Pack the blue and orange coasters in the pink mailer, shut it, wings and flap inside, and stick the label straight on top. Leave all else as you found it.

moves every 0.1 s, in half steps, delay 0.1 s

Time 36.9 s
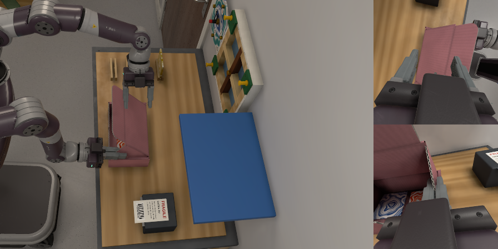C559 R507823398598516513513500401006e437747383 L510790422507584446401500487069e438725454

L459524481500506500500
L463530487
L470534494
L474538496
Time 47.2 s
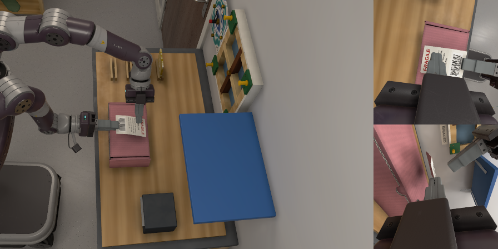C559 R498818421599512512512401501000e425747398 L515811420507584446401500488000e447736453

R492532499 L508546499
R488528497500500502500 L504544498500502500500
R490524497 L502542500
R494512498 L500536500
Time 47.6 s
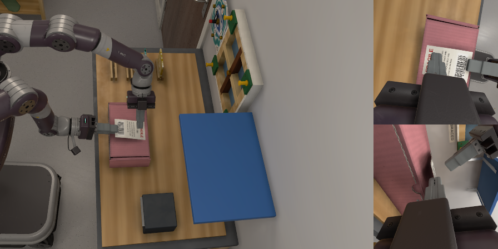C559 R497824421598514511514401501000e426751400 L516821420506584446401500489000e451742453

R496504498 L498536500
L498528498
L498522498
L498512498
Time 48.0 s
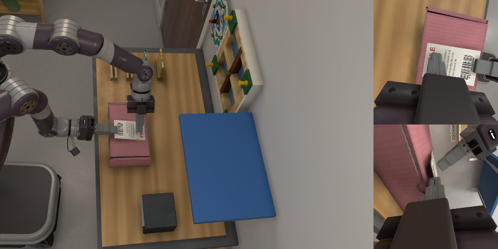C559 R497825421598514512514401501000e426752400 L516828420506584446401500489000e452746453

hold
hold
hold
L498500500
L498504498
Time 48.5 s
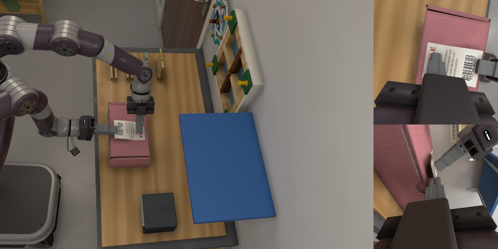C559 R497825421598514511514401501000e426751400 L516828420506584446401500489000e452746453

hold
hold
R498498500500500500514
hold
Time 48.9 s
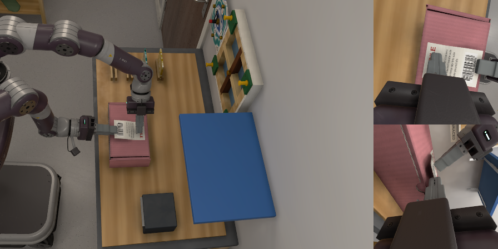C559 R497825421598514511514401501000e426752400 L516828420506584446401500489000e453746453

hold
hold
R488496497
R472494496
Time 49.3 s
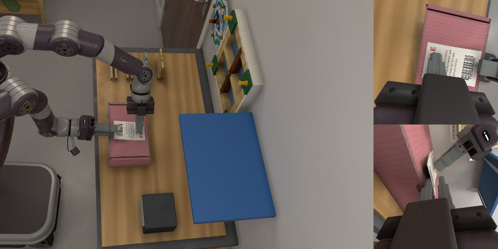C559 R497825421598514511514401501014e426751400 L516829420506584446401500489000e453746453

R459490485500500500504
R464482469
R476474450500500500507 L494492498500500500515
R492468431 L486478497
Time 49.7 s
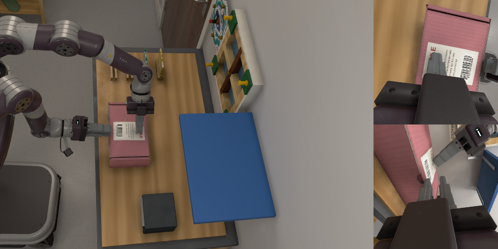C559 R490823417598514512514401501026e423747398 L516829420506584446401500489000e452746453

R502462420500500502513 L470472496500500498517
R507460416499502508500 L450480492
R507458418499502516516 L441492491502500500505e464466495
R508456420498502524500 L443502491e464480495
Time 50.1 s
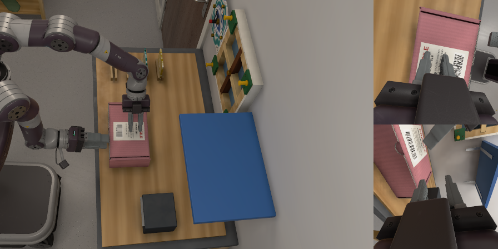C559 R490815401598519512519402502052e423735384 L509825419507584446401501488028e446738452

R510454421498500530517 L456512494
R510454421497500532500 L476522498
R508460428496500530509 L492520499
R505468444496502524500 L500510500
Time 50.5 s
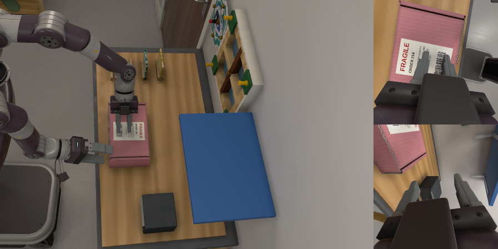C559 R493806384592538512538408504081e415718368 L502828419506584446401500488028e443738452

R503478464499502514500
R499488484500502506500
hold
hold
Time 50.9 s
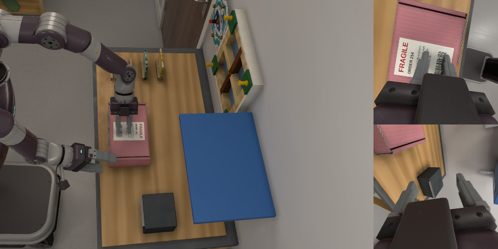C559 R493802378588547510547412505080e411715364 L502829419506584446401500488028e443738452

hold
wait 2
R500500502
hold
hold
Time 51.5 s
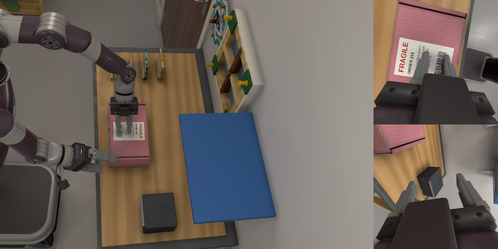C559 R493803378588547510547412505080e411715364 L502829419506584446401500488028e443738452

R498498502
hold
hold
R498498500 L498502500
L498504500
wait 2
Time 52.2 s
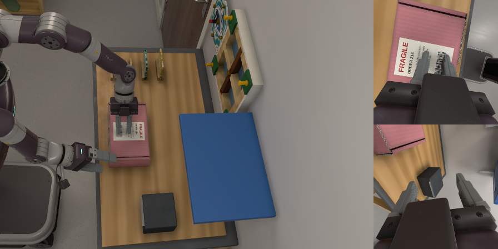C559 R493803378588547510546412505080e411715364 L502829419507584446401500488028e444739452

hold
L498502500
L498498500
L498478502
L496454506500500498512
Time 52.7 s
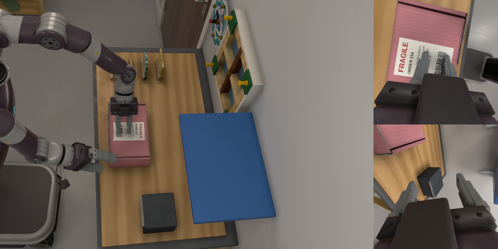C559 R494803378588547510547412505080e411715364 L502828419506584446401500488028e443738452

L488432525500500494500
L476420546501500490529
L469420564501500486500
L466422574501500484515
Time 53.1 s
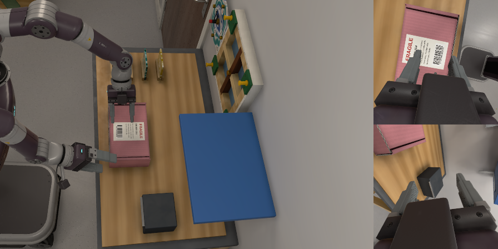C559 R493803378588547510546412505080e411715364 L498813427513584447401507488057e433727456

L466424577503502484500
L466426574503502484508
L471440560503500486500
L476456544501500490500
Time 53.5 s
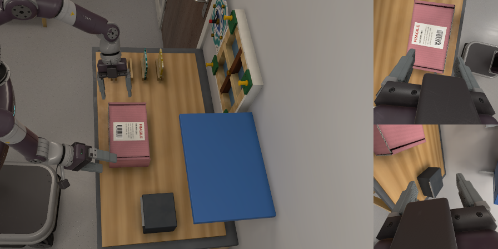C559 R493803378588547510546412505080e411715364 L492799442522582448403519488080e420718461

L486474525
hold
hold
hold
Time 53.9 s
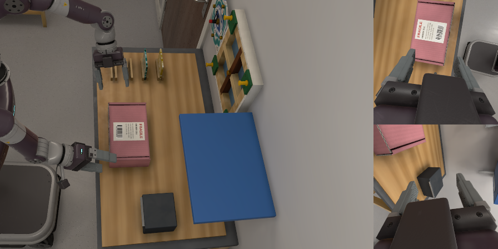C559 R493803378588547510547412505080e411715364 L491796445524582448403521488080e418716461

hold
hold
hold
hold
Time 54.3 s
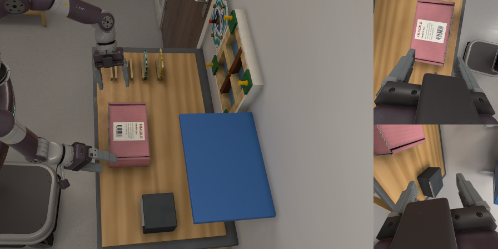C559 R493803378588547510547412505080e411715364 L491796445524582448403521488080e418716461

hold
hold
hold
hold
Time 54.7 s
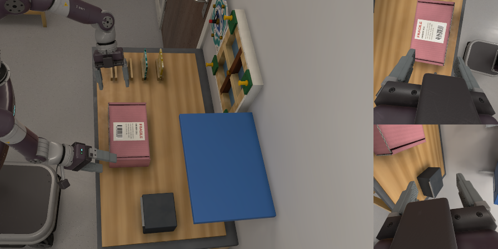C559 R493803378588547510547412505080e411715364 L491796445524582448403521488080e418716461

done
